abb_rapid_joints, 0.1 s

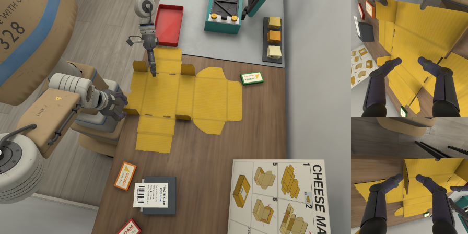R joints 84 16 -114 117 -53 -29 83, 303 -75 65, 16 27 -95, -18 96 24, 27, tips 0 -22 147, 0 22 148. L joints 73 45 -113 109 -17 -10 77, 370 109 76, 22 -65 -73, -40 62 -67, 36, tips 0 27 146, 0 -25 147. Torso joints 563. Base. Camera 584 -284 724, -10 32 -94, 97 25 -2
T_ROB_R: MoveAbsJ [83.6,16.5,-114.4,116.7,-53.2,-28.8,83.0], vmax, fine, tool0;
T_ROB_R: g_MoveTo 27.5;
T_ROB_R: Set_thumb [0.0,-22.3,147.2];
T_ROB_R: Set_index [0.0,21.8,147.6];
T_ROB_L: MoveAbsJ [73.4,44.8,-112.9,109.1,-16.8,-9.8,77.5], vmax, fine, tool0;
T_ROB_L: g_MoveTo 35.6;
T_ROB_L: Set_thumb [0.0,26.8,145.9];
T_ROB_L: Set_index [0.0,-25.5,146.6];
Set_torso [563.1];
Set_base [0.0,0.0,0.0];

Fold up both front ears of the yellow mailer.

T_ROB_R: MoveAbsJ [84.5,12.7,-114.7,116.0,-57.9,-29.1,88.5], vmax, fine, tool0;
T_ROB_R: g_MoveTo 22.6;
T_ROB_R: Set_thumb [0.0,-19.7,146.5];
T_ROB_R: Set_index [0.0,20.0,147.2];
T_ROB_L: MoveAbsJ [72.7,38.0,-108.4,103.8,-24.3,-10.4,102.1], vmax, fine, tool0;
T_ROB_L: g_MoveTo 36.4;
T_ROB_L: Set_thumb [0.0,27.0,145.9];
T_ROB_L: Set_index [0.0,-25.7,146.6];
